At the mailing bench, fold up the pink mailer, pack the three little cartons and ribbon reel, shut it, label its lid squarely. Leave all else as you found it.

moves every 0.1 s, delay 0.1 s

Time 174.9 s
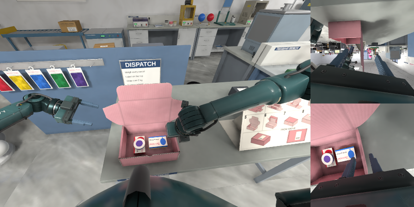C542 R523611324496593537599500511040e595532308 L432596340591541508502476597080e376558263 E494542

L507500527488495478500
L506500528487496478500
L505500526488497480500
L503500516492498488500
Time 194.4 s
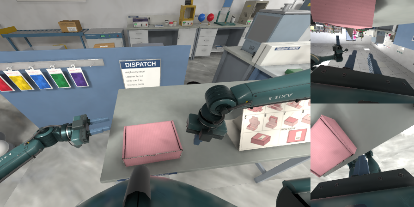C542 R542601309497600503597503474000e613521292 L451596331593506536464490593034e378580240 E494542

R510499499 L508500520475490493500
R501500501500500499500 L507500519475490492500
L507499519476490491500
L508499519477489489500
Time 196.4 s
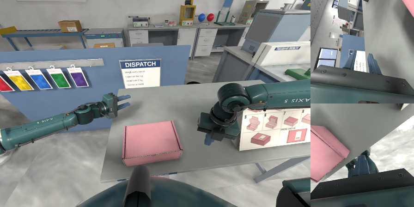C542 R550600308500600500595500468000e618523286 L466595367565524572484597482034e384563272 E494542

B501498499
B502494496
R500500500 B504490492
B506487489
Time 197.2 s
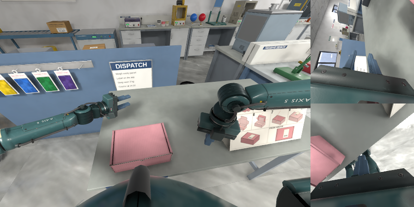C542 R550600308500600500595500468000e617523287 L466595367565524572484597482034e382563271 E494542

B513470476
B514468474
B514466472
B515464470
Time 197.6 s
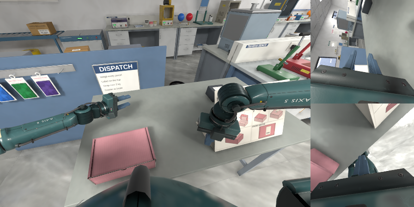C542 R549600308500600500595500468000e616523287 L466595367565524572484597482034e381563270 E494542

B516462469
B516461468
B516461468
B516461468
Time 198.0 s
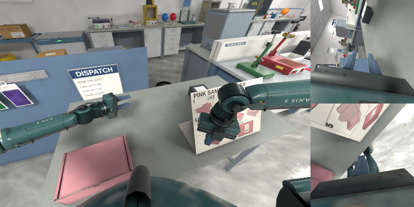C542 R549600308500600500595500468000e615523287 L466595367565524572484597482034e381563269 E494542

B517461469
B516461469
B516463469
B515464470
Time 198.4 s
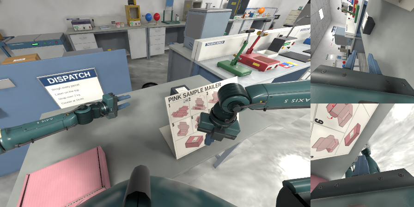C542 R549600308500600500595500468000e618523286 L466595367565524572484597482034e384563272 E494542

B515466472
L500500500 B514468474
B512470476
B511473478
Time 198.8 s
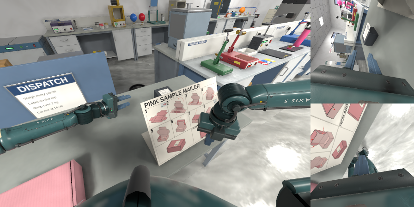C542 R549600308500600500595500468000e618523286 L466595367565524572484597482034e383563272 E494542

B510476481
B509480483
B508483486
B506487489
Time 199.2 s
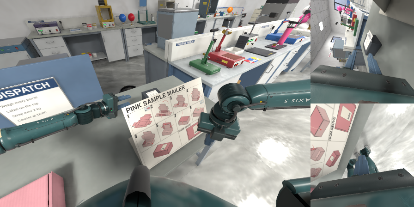C542 R549600308500600500595500468000e617523286 L466595367565524572484597482034e382563271 E494542

B504490492
B502494495
hold
hold
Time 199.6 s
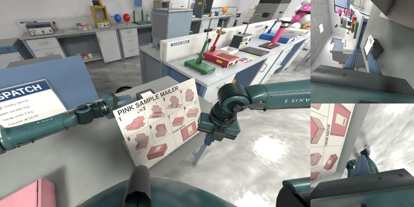C542 R549600308500600500595500468000e618523286 L466595367565524572484597482034e383563272 E494542

L511511508501500499500
L524522517503500497500
L530528520504500497500
L528526519504499497500
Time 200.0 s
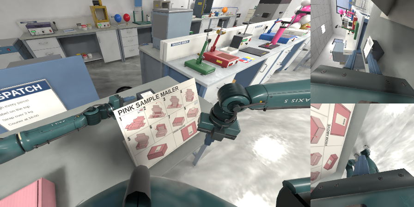C542 R549600308500600500595500468000e618523286 L473601372566521572486598485034e389570274 E494542

L529526520504499497500
L527525519503500497500
L516516511502500498500
L505505503
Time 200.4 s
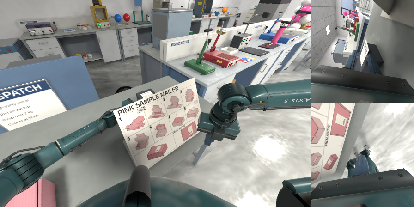C542 R549600308500600500595500468000e618523286 L484612380567514573491599489034e407587277 E494542

L500500500500499500500
hold
hold
L503505505
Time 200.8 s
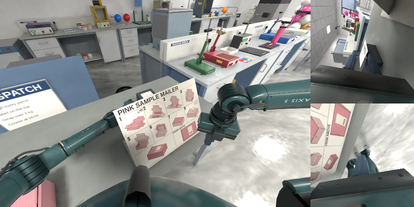C542 R549600308500600500595500468000e618523286 L484612380566514574491599490034e409589277 E494542

L507509509
L510508511
L510505511
L510502511
